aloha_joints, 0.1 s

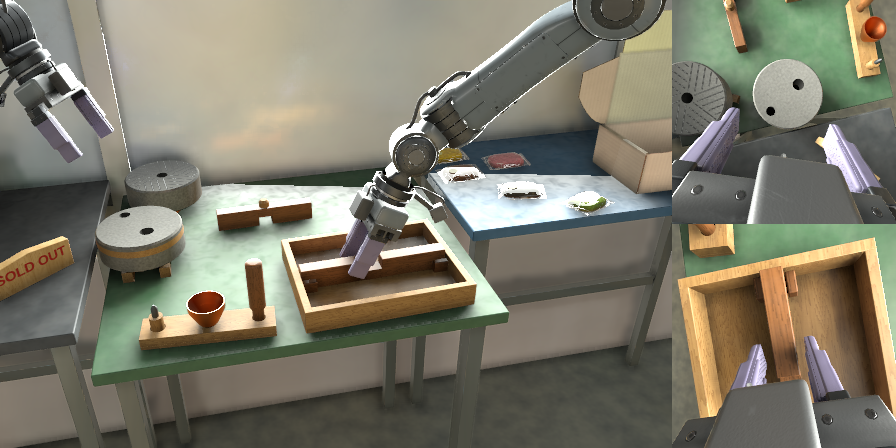R joints -29 44 -34 100 -32 -22 -15, 107 -193 766, -1 46 -89, 100 0 -1, 44. L joints 57 58 -94 105 -54 4 15, 324 205 940, -21 -45 -87, -90 43 0, 94. Torso joints 597. Base. Camera -728 40 1346, 84 -20 -51, -25 -97 -2
[1.000, 1.006, -1.647, 1.835, -0.943, 0.071, 0.269, 1.00, -0.502, 0.774, -0.589, 1.737, -0.559, -0.386, -0.263, 0.47, 0.597, 0.000, 0.000, 0.000]

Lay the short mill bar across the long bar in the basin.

[1.000, 1.006, -1.647, 1.835, -0.943, 0.071, 0.269, 1.00, -0.515, 0.798, -0.576, 1.771, -0.568, -0.389, -0.241, 0.47, 0.597, 0.000, 0.000, 0.000]
